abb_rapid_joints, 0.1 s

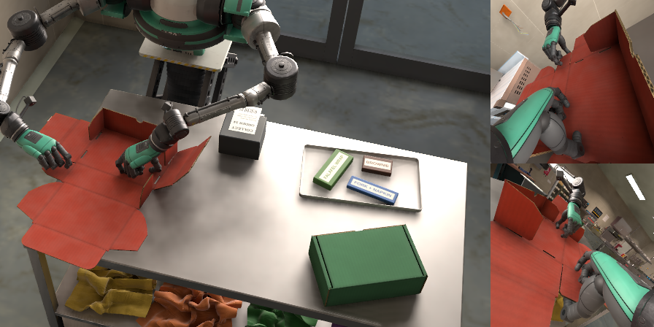R joints 80 45 -75 63 137 -62 -81, 617 -171 -3, 9 39 -92, 19 90 40, 34, tips 16 13 109, 15 81 110, 6 44 75, -10 40 66, -21 39 59. L joints 95 38 -91 86 101 -51 -26, 574 51 2, 2 0 -100, -37 93 -1, 34, tips 16 -13 109, 15 -81 110, 6 -44 74, -10 -40 66, -22 -39 59. Torso joints 200. Base. Camera 1796 602 1474, -67 -14 -73, -25 97 5
T_ROB_R: MoveAbsJ [80.4,45.1,-75.3,62.7,137.2,-62.2,-80.8], vmax, fine, tool0;
T_ROB_R: g_MoveTo 33.9;
T_ROB_R: Set_thumb [15.6,13.1,108.9];
T_ROB_R: Set_index [15.2,80.5,110.4];
T_ROB_R: Set_middle [6.1,43.5,74.7];
T_ROB_R: Set_ring [-10.2,40.0,65.8];
T_ROB_R: Set_little [-21.5,39.4,59.4];
T_ROB_L: MoveAbsJ [95.1,38.2,-90.8,86.4,100.6,-50.8,-25.5], vmax, fine, tool0;
T_ROB_L: g_MoveTo 33.7;
T_ROB_L: Set_thumb [16.1,-13.5,109.1];
T_ROB_L: Set_index [15.2,-80.8,110.1];
T_ROB_L: Set_middle [6.2,-43.6,74.5];
T_ROB_L: Set_ring [-9.8,-40.3,66.1];
T_ROB_L: Set_little [-21.6,-38.6,59.3];
Set_torso [200.2];
Set_base [0.0,0.0,0.0];

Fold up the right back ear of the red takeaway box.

T_ROB_R: MoveAbsJ [86.1,44.5,-78.3,64.8,131.3,-63.0,-72.8], vmax, fine, tool0;
T_ROB_R: g_MoveTo 34.3;
T_ROB_R: Set_thumb [15.7,13.3,109.3];
T_ROB_R: Set_index [15.2,80.8,110.3];
T_ROB_R: Set_middle [6.1,43.5,74.8];
T_ROB_R: Set_ring [-10.3,40.0,65.8];
T_ROB_R: Set_little [-21.2,39.5,59.3];
T_ROB_L: MoveAbsJ [94.2,37.8,-91.2,85.7,100.6,-50.4,-26.2], vmax, fine, tool0;
T_ROB_L: g_MoveTo 40.4;
T_ROB_L: Set_thumb [17.4,-10.2,111.3];
T_ROB_L: Set_index [15.1,-85.9,112.1];
T_ROB_L: Set_middle [6.2,-43.6,74.6];
T_ROB_L: Set_ring [-9.3,-40.4,65.8];
T_ROB_L: Set_little [-21.5,-38.5,59.3];
Set_base [0.1,0.0,0.0];
